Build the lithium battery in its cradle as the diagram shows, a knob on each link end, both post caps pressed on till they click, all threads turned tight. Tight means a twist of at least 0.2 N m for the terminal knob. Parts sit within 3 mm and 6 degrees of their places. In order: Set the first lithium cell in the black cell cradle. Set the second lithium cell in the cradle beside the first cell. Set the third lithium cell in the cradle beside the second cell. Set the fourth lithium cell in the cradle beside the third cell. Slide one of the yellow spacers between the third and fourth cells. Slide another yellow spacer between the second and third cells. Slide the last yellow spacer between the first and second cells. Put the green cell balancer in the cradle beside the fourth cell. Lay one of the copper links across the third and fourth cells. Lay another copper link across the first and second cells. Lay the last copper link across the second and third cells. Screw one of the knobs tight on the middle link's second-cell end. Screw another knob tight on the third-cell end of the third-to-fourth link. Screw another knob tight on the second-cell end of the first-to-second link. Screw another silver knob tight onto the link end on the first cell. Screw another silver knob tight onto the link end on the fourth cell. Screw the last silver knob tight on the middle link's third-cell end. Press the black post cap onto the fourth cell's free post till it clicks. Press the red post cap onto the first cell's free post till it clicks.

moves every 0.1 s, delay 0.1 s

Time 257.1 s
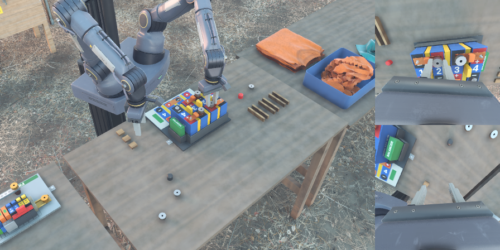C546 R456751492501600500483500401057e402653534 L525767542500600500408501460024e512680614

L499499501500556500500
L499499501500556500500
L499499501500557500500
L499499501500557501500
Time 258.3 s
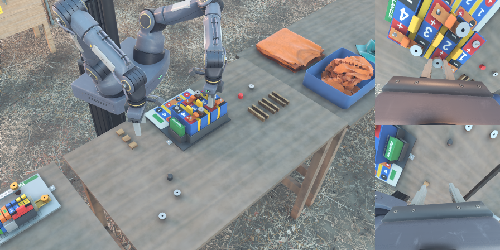C546 R456751492501600500483500401057e402653534 L526767542501600500545499589024e525692619

L500499502500534500500
L500499502500520500500
L500499502500508500500
hold
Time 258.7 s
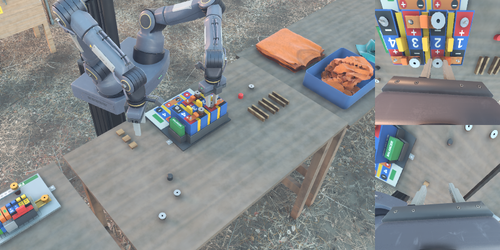C546 R455751492501600500483500401057e402653534 L525767542500600500582500557026e526694620

hold
L500499502500501500510
L500499502500501500506
hold
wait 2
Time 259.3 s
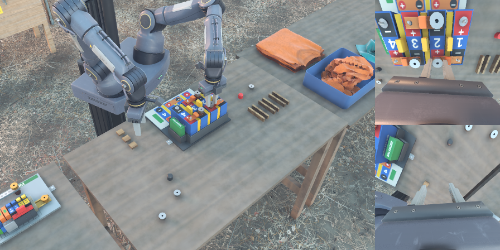C546 R456751492501600500483500401057e402653534 L525767542500600500583500556028e526694620

hold
hold
hold
L499487502500499500500
L501476504500497500500
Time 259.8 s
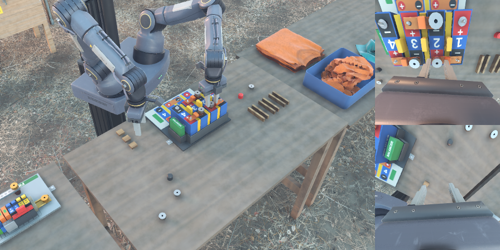C546 R456751492501600500483500401057e402653534 L526767542500600500583500555032e526694620

L508475511500486500500e499490511
L516483521500474500503
L521495527500467500500
L523506529500464500500
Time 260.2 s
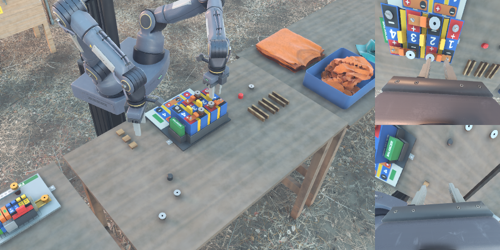C546 R456751492501600500483500401057e402653534 L530758548500600500566500575032e526690624

L523512529500464500500
L523513530500464500503
L523513530500463500500
L524512530500462500500e504498520
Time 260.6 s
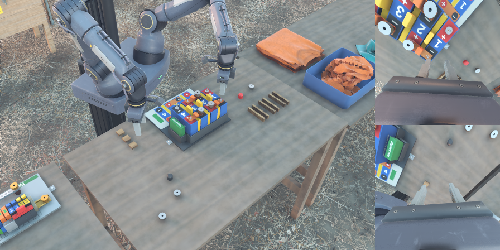C546 R456751492501600500483500401057e402653534 L540763560500600500519500598035e527686634

L523512530500462500500e504499519
L524512530500463499500
L523513530500463500503
L523512529500463500500
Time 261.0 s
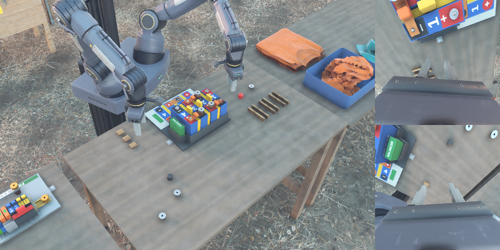C546 R456751492501600500483500401057e402653534 L550769572500600500465500594038e528685642

L523512529500463500500
L524513530500462499500
L523512529500463499500
L523512529500463500500
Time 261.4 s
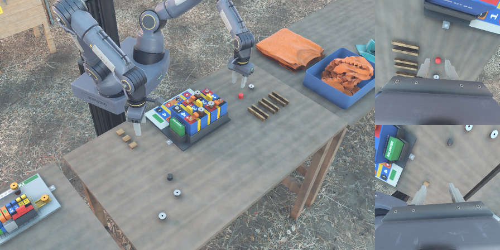C546 R456751492501600500483500401057e402653534 L562775585500600500418500557038e528684649

L523512529500463500500
L523513529500464500503e504506510
L522512528500464500500e504507509
L523513530500463500500
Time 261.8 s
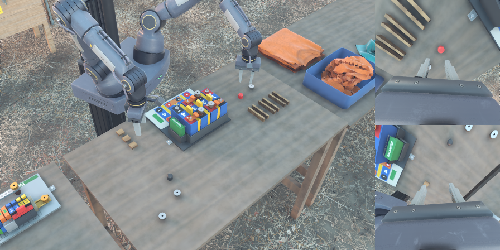C546 R456751492501600500483500401057e402653534 L570780596500600500401500513038e529685652

L522514528500464499500
L521517526500466499500
L514520518500476500500
L507521510500488500500
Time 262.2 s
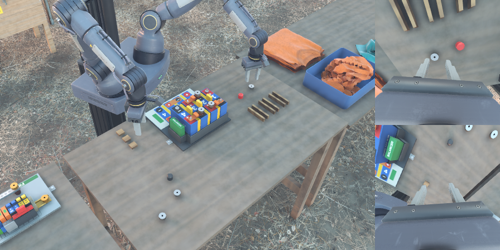C546 R456751492501600500483500401057e402653534 L580788608500600500408500461041e531689654

L502516504500496500500
L500509502
L499503500
hold
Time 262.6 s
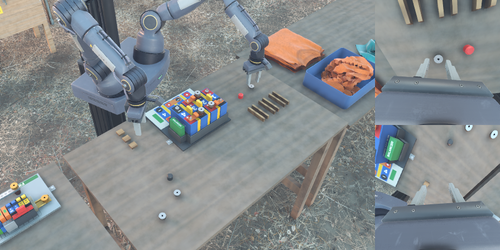C546 R456751492501600500483500401057e402653534 L581793609500600500410500457041e533692654

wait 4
L499499500
hold
hold
L498502500500496500500
L498505500500493500500
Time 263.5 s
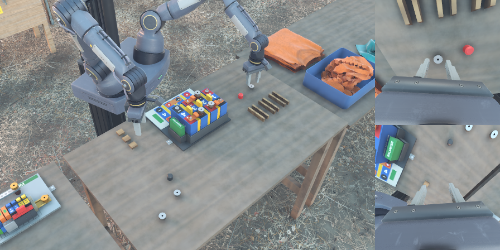C546 R456751492501600500483500401057e402653534 L581793608500600500409500458041e533692653

L498508500500491500500
L498510500499491499500
L498511500499494499500
L499511501500497500500
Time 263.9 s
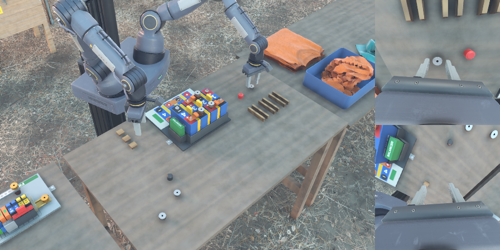C546 R456751492501600500483500401057e402653534 L580796608500600500415500447041e533693652

L499507501
hold
hold
L499499501500500500460
hold
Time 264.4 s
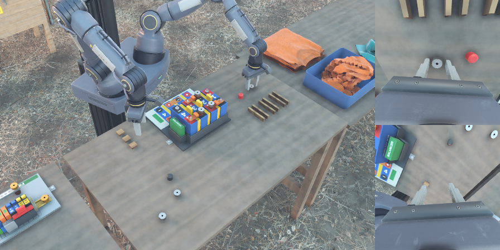C546 R456751492501600500483500401057e402653534 L580799608500600500416500445041e534694652

hold
hold
hold
hold
hold
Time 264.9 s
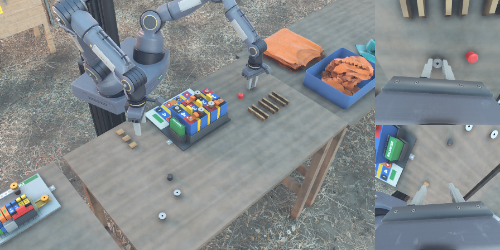C546 R456751492501600500483500401057e402653534 L580799608500600500417500445024e534694652

hold
L499488499500499500500
L497476496500496500500
L489468486500485500500
L480469476500473500500
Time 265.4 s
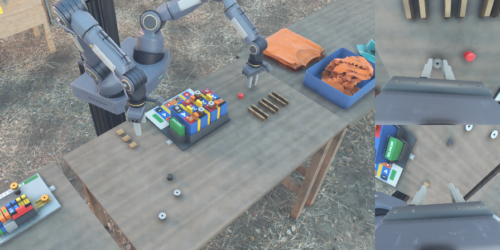C546 R456751492501600500483500401057e402653534 L580795608500600500418500443024e533692652

L475473470500466500500e486479483
L474475467500463500500
L474478468500463500500
L473478467499463500500
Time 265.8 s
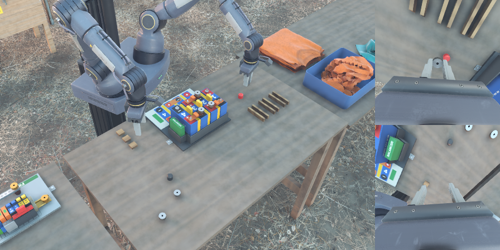C546 R456751492501600500483500401057e402653534 L571783596500600500451500413024e526682645

L474478468499463500500
L474478468500462500500
L474479468500463500500
L474477467500463500500
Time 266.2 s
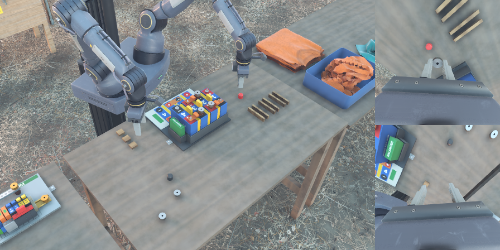C546 R456751492501600500483500401057e402653534 L560775582500600500502500400024e519675635

L474477468500463500500
L474478468499463500500
L474478468499463500500e482494480
L474478468500463500500e482495480
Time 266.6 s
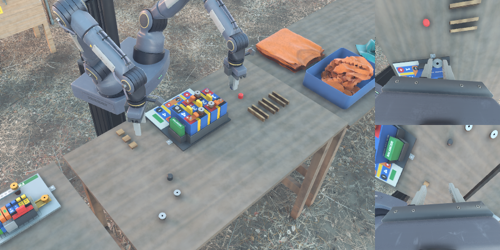C546 R456751492501600500483500401057e402653534 L549766568500600500553500415024e510670626

L475480469500463500500
L475484470500465500500
L482498479500475500500
L490510488499485500500
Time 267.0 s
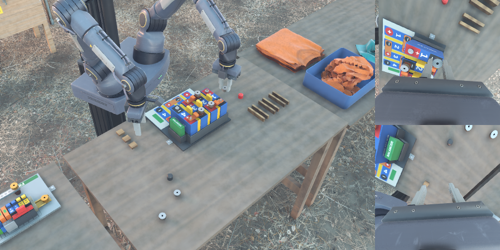C546 R456751492501600500483500401057e402653534 L539758555500600500588500453024e502669617

L497511497499494500500
hold
hold
hold
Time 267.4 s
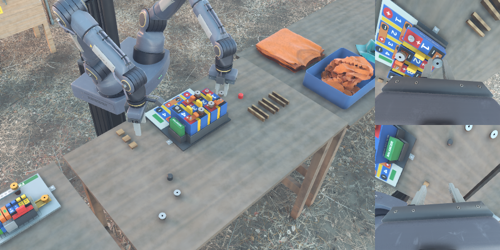C546 R456751492501600500483500401057e402653534 L536761551500600500594500466024e501670614

L500499502500500500500
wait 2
L500500502
hold
L500499502
L500499502
hold
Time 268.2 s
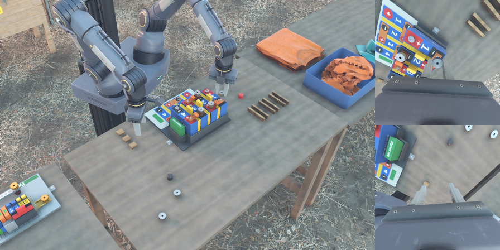C546 R456751492501600500483500401057e402653534 L537761552500600500594500466024e501670614

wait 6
L499499501
hold
hold
hold
L499505501
L499510500
L499510501
